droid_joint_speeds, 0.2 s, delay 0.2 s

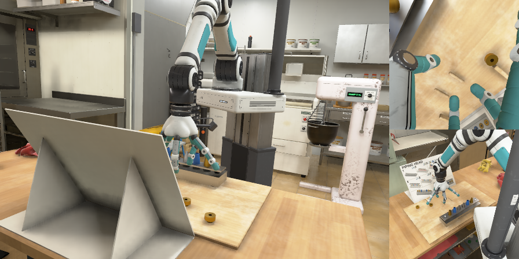R joints -41 44 96 0 40 23, 484 375 100, 0 0 -100, 95 32 0, 65, tips 0 -47 146, 113 -36 129, 21 30 147, -22 30 147, -113 -37 129. Torso joints 821. Base. Camera 830 1071 361, -48 -85 -19, -87 48 6

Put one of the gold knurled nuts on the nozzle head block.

[-0.20, 0.32, -0.49, -0.06, 0.15, 0.39, 0.74, 0.000, 0.036, 0.000, 0.000, 0.000, 0.000, -0.010, -0.019, 0.000, 0.010, -0.014, 0.000, 0.000, 0.000, 0.000, 0.000, 0.000, 0.000, 0.00]
